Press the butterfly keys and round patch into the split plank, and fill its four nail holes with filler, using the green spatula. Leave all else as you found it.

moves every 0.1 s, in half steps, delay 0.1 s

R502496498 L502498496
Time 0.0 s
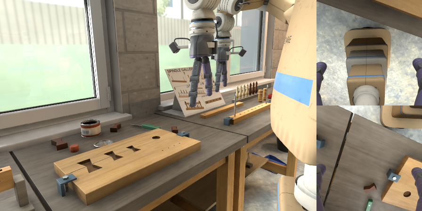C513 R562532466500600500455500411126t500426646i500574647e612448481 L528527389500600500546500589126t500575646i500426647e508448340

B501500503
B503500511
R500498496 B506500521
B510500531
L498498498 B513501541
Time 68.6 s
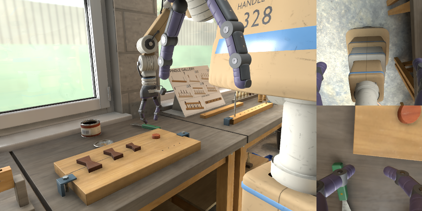C513 R489566482500600499433500426042t500471646i500529647e521450482 L514507324500600500447500585126t500575646i500426647e546430281

R481494599502492502500
R486494583502492502500
R489494563
R496494532502498500500
hold
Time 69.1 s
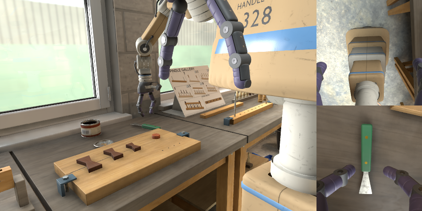C513 R484565504500600500438500422042t500471646i500529647e516453481 L514507324500600500447500585126t500575646i500426647e546430281

hold
hold
R496520504
R490540508
R488544509
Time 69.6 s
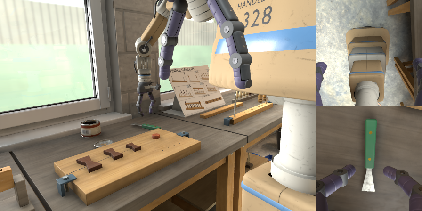C513 R484568505500600500438500422042t500471646i500529647e513456481 L514507323500600500447500585126t500575646i500426647e546430281

R492540504
R498538500
R502534500t500505500i500495500
R502526500
R502518500t500505500i500494500
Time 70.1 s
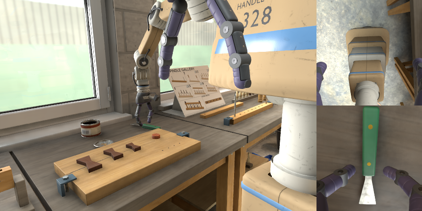C513 R482579506500600500438500422037t500473646i500527647e506464479 L514507323500600500447500585126t500575646i500426647e546430281

R502508498t500505500i500494500
Rt500505500i500494500
Rt500505500i500494500
Rt500505500i500494500
Rt500505500i500494500
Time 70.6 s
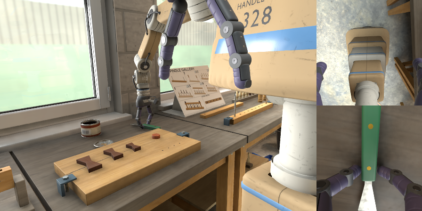C513 R482582506500600500438500422021t500481646i500519647e505465479 L514507323500600500447500585126t500575646i500426647e546430281

Rt500504499i500494498
Rt500513494i500480491
Rt500521489i500468483
Rt500524487i500465480
Rt500524488
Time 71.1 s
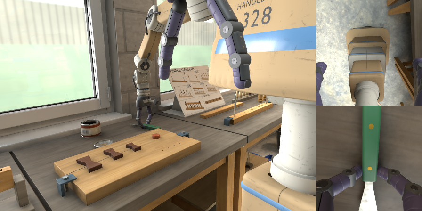C513 R482582506500600500438500422015t500484645i500516646e505465479 L514507324500600500447500585126t500575646i500426647e546430281

Rt500523489
hold
hold
R504494498
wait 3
R502468498498500500500
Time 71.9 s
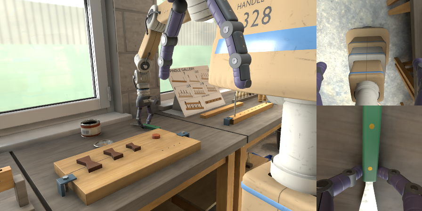C513 R482582506500600500438500422015t500485645i500516646e505465479 L514507324500600500447500585126t500575646i500426647e546430281

R498442496496504500500
R478438491490522502500
R453452482484542505500
R435460477476558505500
R425464474472566505500
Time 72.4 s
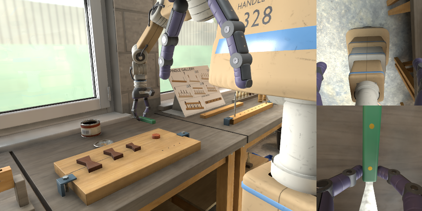C513 R475570504497600492423493437015t500485645i500516646e508461480 L514507323500600500447500585126t500575646i500426647e546430281

R419464472470570507500
R422464472468570510500
R422464472469568512500
R421462474469570512500
R421462476467568512500
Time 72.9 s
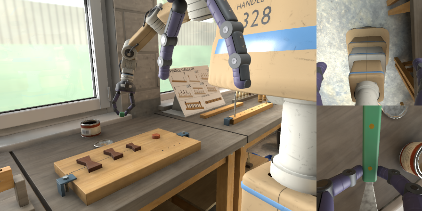C513 R452561496477593472403476501015t500485645i500516646e506466479 L514507324500600500447500585126t500575646i500426647e546430281

R423464476467566512500
R423464478467566514500
R421464480465568516500
R421468480463566516500
R421470482463566516500
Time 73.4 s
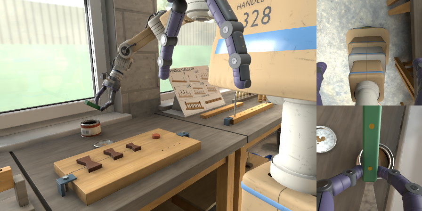C513 R428552490447578467427477565015t500485645i500516646e509473479 L514507324500600500447500585126t500575646i500426647e546430281

R421472482463564516500
R425476484463560516500
R437480487471550515500e499560486
R455484490479538511500e499558482
R480490493488520507500
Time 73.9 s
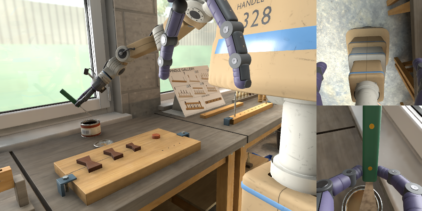C513 R408547487423561480473497596015t500485645i500516646e511487477 L514507323500600500447500585126t500575646i500426647e546430281

hold
hold
hold
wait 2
R506496500
hold
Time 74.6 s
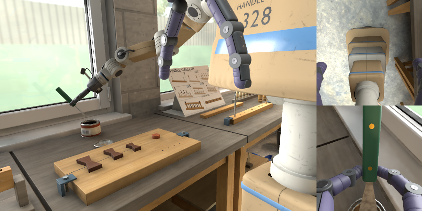C513 R406546487421559482478500598015t500485645i500516646e511488477 L514507323500600500447500585126t500575646i500426647e546430281

hold
hold
R508516498
R512536499502500498500e487524487
R514544499e487532481
R516540499e489530483
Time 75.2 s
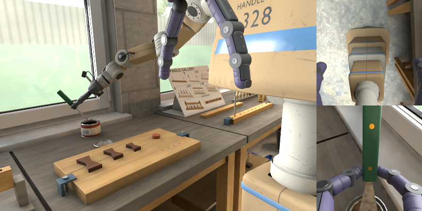C513 R407552487422560483478500598015t500485645i500516646e510493474 L514507324500600500447500585126t500575646i500426647e546430281

R518540501
R518536501
R516522499
R514508499e498512492
R514500501
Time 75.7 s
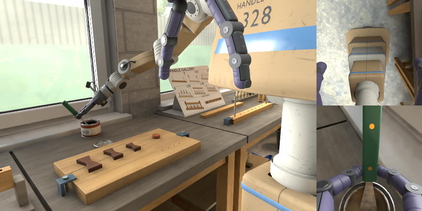C513 R410562487422560483478499598015t500485645i500516646e510498472 L514507324500600500447500585126t500575646i500426647e546430281

R514500501
R512498499
hold
R504494498
Rt500522490i500464480
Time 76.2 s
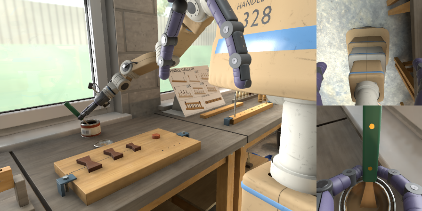C513 R412563488422560483478499598015t500485645i500516646e511498472 L514507323500600500447500585126t500575646i500426647e546430281

hold
hold
hold
R504494496
hold
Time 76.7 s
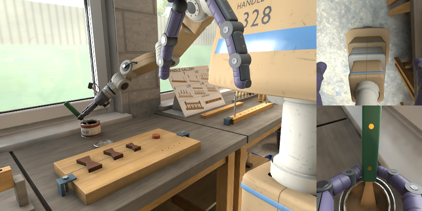C513 R412563488422560483478499598015t500484646i500516646e511498472 L514507324500600500447500585126t500575646i500426647e546430281

hold
hold
hold
hold
R494472496
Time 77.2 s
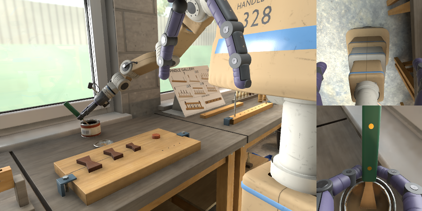C513 R412563488422560483478500598015t500484646i500516646e511498472 L514507324500600500447500585126t500575646i500426647e546430281

R486448495
R488432491500496498500
R499430484500488498500
R536450468502468498500
R574476452504448498500
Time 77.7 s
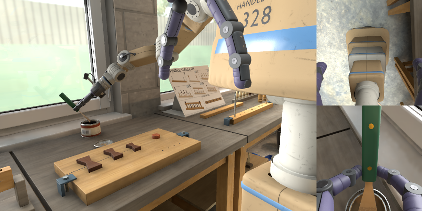C513 R410549485424561478471499596015t500484646i500516646e513491476 L514507323500600500447500585126t500575646i500426647e546430281

R591492445504436498500
R593496443504434496500
R595496441502434496500
R597498439502434496500
R599500441502434496500
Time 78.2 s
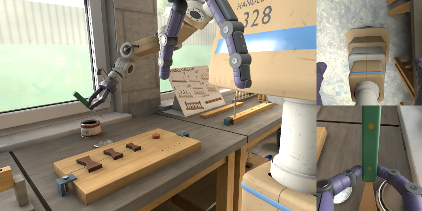C513 R434548470449565443424498565015t500484646i500516646e514480480 L514507324500600500447500585126t500575646i500426647e546430281

R597500441502434496500
R597500441502434494500
R597500443500432494500
R597500443498430494500
R599500443498428492500
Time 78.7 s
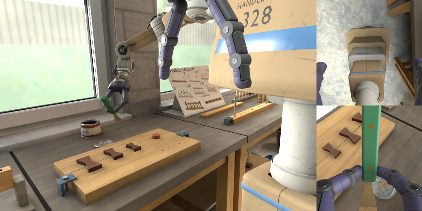C513 R460549455493567426400501510015t500484646i500516646e506470479 L514507323500600500447500585126t500575646i500426647e546430281

R595500447498426492500
R597500447494424490500
R600502449491422488500
R596500455492424490500
R588498464492428490500
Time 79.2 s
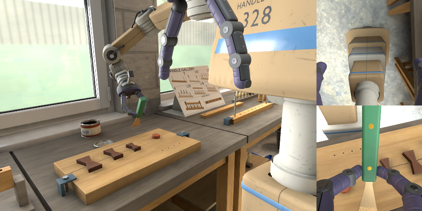C513 R489550440551562441421507439015t500484646i500516646e493468471 L513507323500600500447500585126t500575646i500426647e546430281

R581496472494434490500
R579496480496432492500
R584494490498428494500
R588492500498424494500
R591492509498424498500
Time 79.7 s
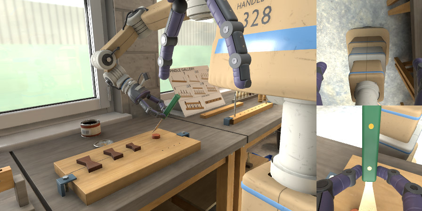C513 R509550437580556478468508405015t500484646i500516646e485469465 L514507323500600500447500585126t500575646i500426647e546430281

R587496518496426500500e471498473
R587504524494426498500e462506460
R577508524492436496500e462516456
R563512523490450495500
R541510516492468494500
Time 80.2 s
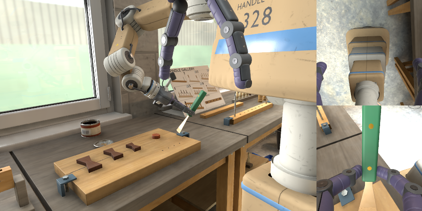C513 R531551444579555528532503405015t500484646i500516646e477472456 L514507323500600500447500585126t500575646i500426647e546430281

R520502507496486498500
R506498500
hold
hold
hold
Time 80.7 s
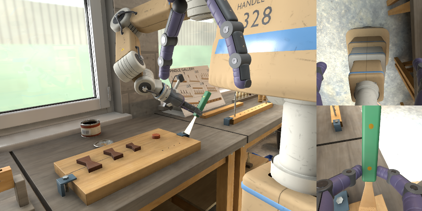C513 R534552446576555535542500409015t500484646i500516646e476473454 L514507324500600500447500585126t500575646i500426647e546430281

hold
R502500500
hold
R502498500
hold
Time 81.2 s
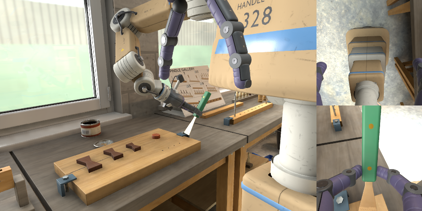C513 R534553446576555535541500409015t500484646i500516646e476473454 L514507323500600500447500585126t500575646i500426647e546430281

hold
R498516498
R496534496
R502534496
R508524498e500522492
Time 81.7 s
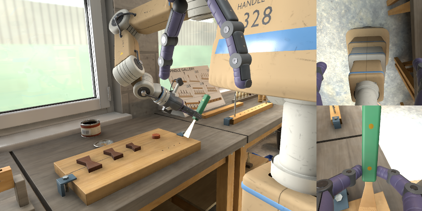C513 R533558446577554535541500409015t500484646i500516646e474476450 L514507323500600500447500585126t500575646i500426647e546430281

R508514498
R502508496
R496504492
R493500488
R491498488
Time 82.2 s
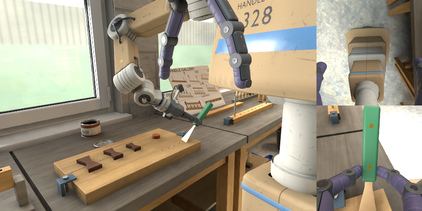C513 R533561444576555535541500409015t500484646i500516646e473479449 L514507323500600500447500585126t500575646i500426647e546430281

R492498490
R492498490
R491498488
R491496488
R491496488
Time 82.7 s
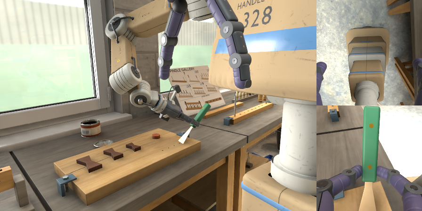C513 R530561442576555534541500409015t500484646i500516646e472479447 L514507324500600500447500585126t500575646i500426647e546430282

R489498489
R492498490
R492498490
R491498488
R491498488
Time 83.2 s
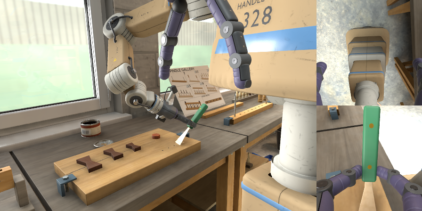C513 R527561439576555535541500409015t500484646i500516646e471479444 L514507323500600500447500585126t500575646i500426647e546430282

R492498490
R492498490
R491498488
R491498488
R492496490
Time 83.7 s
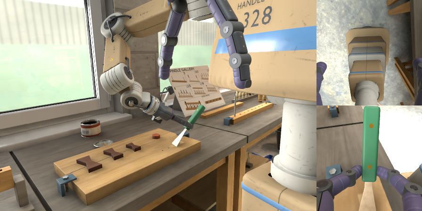C513 R524561436576555534541500409015t500484646i500516646e470479442 L514507323500600500447500585126t500575646i500426647e546430282

R492496490
R491498488
R491498488
R493498488
R492498490e491496480
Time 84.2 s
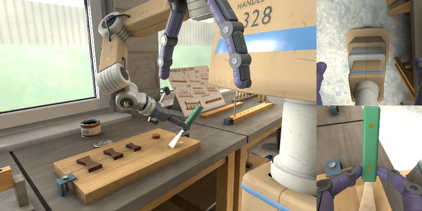C513 R521561433576555535541500409015t500484646i500516646e468479439 L514507323500600500447500585126t500575646i500426647e546430282

R492498490e489494477
R491498488
R491496488
R492496490
R492498490
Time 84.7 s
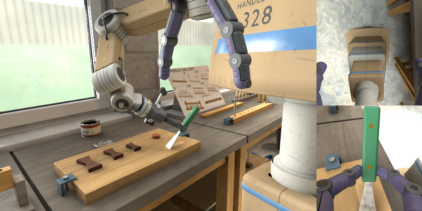C513 R518561430576555534541500409015t500484646i500516646e467477435 L514507323500600500447500585126t500575646i500426647e546430282

R492498490
R494498490
R498498494
hold
R502496500
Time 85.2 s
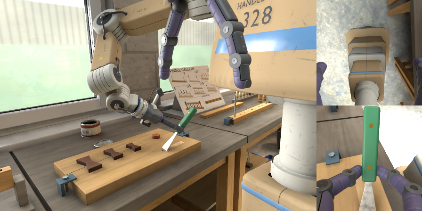C513 R516561428576555535541500409015t500484646i500516646e466478433 L514507323500600500447500585126t500575646i500426647e546430282

hold
R502494498
R496480498502502500500
R486464499502508502500
R468468510502528504500
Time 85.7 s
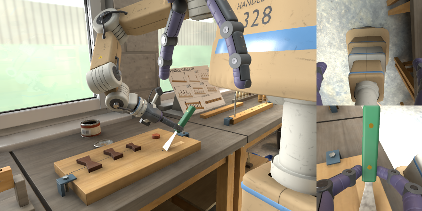C513 R514559428577555534540500408015t500484646i500516646e466475436 L514507323500600500447500585126t500575646i500426647e546430282

R451482520504550508500
R439490531504564510500
R438492533505568512500
R436492535507572512500t500523488i500466480
R436492533507572512500
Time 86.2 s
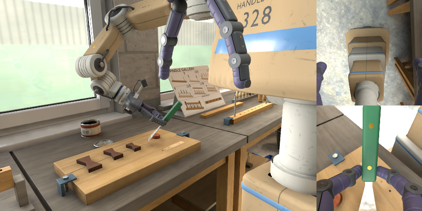C513 R499555434579561494489505401015t500484646i500516646e476470454 L514507324500600500447500585126t500575646i500426647e546430281

R436490535505572514500
R436490535503572514500
R436490537501572512500
R436492537501572512500
R432492539501574512500
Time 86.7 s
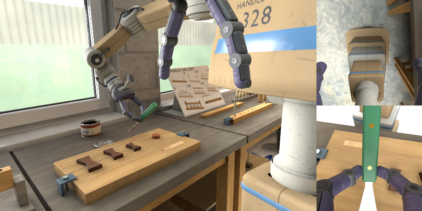C513 R477554444547570445423502436015t500484645i500516646e486469466 L514507324500600500447500585126t500575646i500426647e546430281

R432490539499572512500
R430488542497572510500
R424486546495574510500
R420484548494574508500
R422486548492574508500
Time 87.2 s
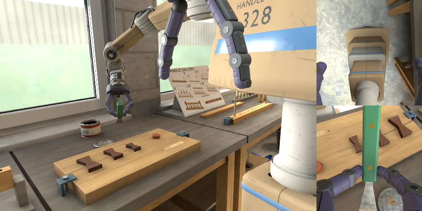C513 R458552455502570428401494491015t500484645i500516646e500468476 L514507324500600500447500585126t500575646i500426647e546430281

R418488548490574508500
R416488548488574509500
R412488548488572507500
R412488548488570507500
R412488548488570507500
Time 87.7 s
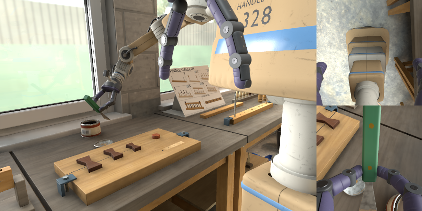C513 R433549469452562438417491555015t500484645i500516646e512478480 L514507324500600500447500585126t500575646i500426647e546430281

R414488548486570505500e511558487
R416488548486568505500
R420488546490564504500
R432488537492554504500
R451486524494540504500
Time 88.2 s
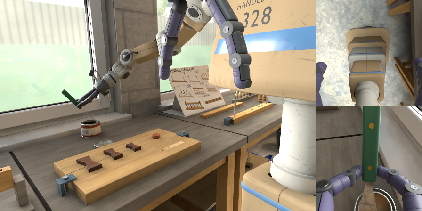C513 R410548483421554471464498593015t500484645i500516646e512491476 L514507324500600500447500585126t500575646i500426647e546430281

R473488513498524502500
R492490502500510502500
R500492498
hold
hold
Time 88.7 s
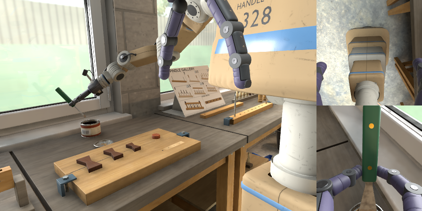C513 R405547487417553482479500598015t500484645i500516646e512493475 L514507324500600500447500585126t500575646i500426647e546430281

hold
R504494496
R504492496
hold
hold
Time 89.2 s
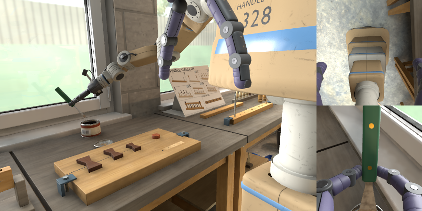C513 R405546486417553482479500598015t500484645i500516646e512493475 L514507324500600500447500585126t500575646i500426647e546430281

hold
R508516498502498498500
R514536499502498496500
R518542501
R518542501
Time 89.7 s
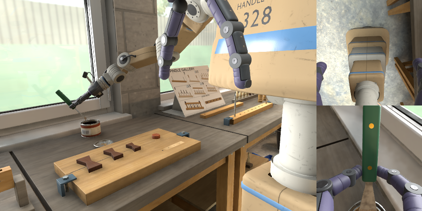C513 R406552486418554482478500598015t500484645i500516646e511495474 L514507323500600500447500585126t500575646i500426647e546430281

R518540501
R518536501
R516522501e491518486
R514508499
R514502499500502498500
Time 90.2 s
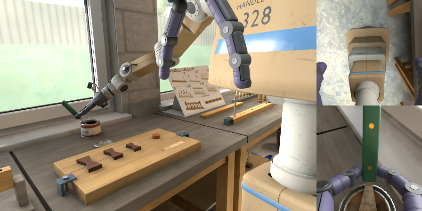C513 R410562487418554482478500598015t500484645i500516646e511500471 L514507324500600500447500585126t500575646i500426647e546430281

R514500499
R510496499500500500500
hold
hold
R504496498
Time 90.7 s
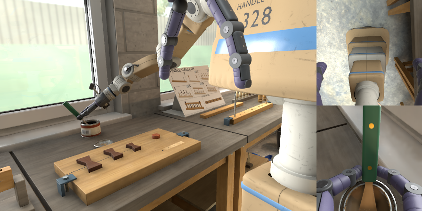C513 R411563487418555482478500598015t500484645i500516646e512500471 L514507323500600500447500585126t500575646i500426647e546430281

R504492498
R496472496
R488450495
R486432491500496500500
R495428486502490500500
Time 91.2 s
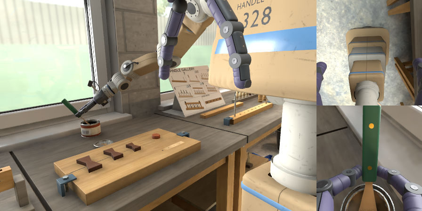C513 R409556487418555482478500598015t500484645i500516646e513497473 L514507324500600500447500585126t500575646i500426647e546430281

R533450472506470498500
R570480456508448496500
R587494448510436496500
R593498445510432494500
R595500443510432494500
